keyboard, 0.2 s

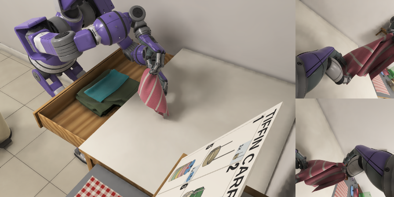R -1 667 876, -19 83 -52, 86 -11 -50, 0, tips 17 46 121, 21 60 125, 3 59 124, -13 55 122. L -4 831 925, -46 32 -83, -89 -20 42, 37, tips 15 -21 124, 21 -73 126, 4 -73 125, -13 -74 122. Base. Camera 1744, -2 68 73, 100 3 0

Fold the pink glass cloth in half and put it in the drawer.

L> x1
